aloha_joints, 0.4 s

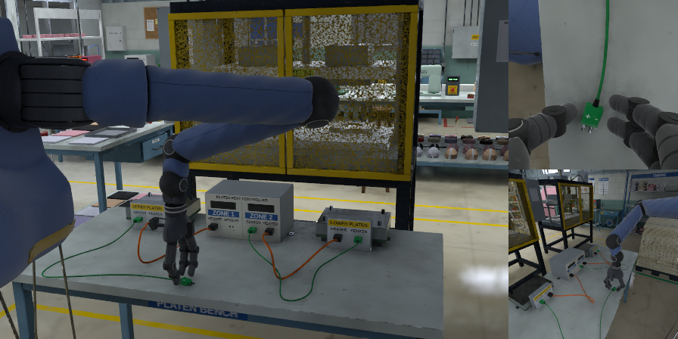R joints 84 51 -114 131 -72 -22 169, 492 -266 32, 1 -2 -100, 100 -3 1, 36, tips 0 -30 176, 15 28 178, -15 28 178. Torso joints 836. Base. Camera -834 -929 700, 92 30 -24, 31 -95 -3
[1.461, 0.899, -1.985, 2.283, -1.250, -0.391, 2.947, 0.24, 0.000, -0.030, 0.176, 0.015, 0.028, 0.178, -0.015, 0.028, 0.178, 0.836, 0.000, 0.000, 0.000]

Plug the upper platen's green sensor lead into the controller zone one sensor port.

[1.444, 0.900, -1.987, 2.272, -1.235, -0.407, 2.932, 0.23, 0.000, -0.031, 0.176, 0.015, 0.028, 0.178, -0.015, 0.029, 0.178, 0.836, 0.000, 0.000, 0.000]
